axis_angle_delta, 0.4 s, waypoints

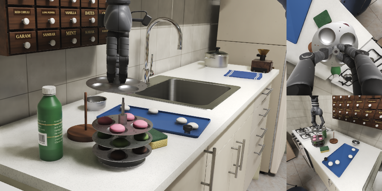R 639 -242 1139, 1 -1 -100, -18 98 -1, 9, tips 0 -15 176, 15 17 178, -15 16 177. Camera 501 608 1307, 7 -96 -25, -100 -9 4

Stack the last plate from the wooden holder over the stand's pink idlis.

position: -2.1 2.3 -0.6; rotation: 0.52 0.55 0.66 0.8; gripper: 0.0; thumb: 0.0 1.3 -0.6; index: 0.0 -1.3 -0.5; middle: 0.0 -1.0 -0.4
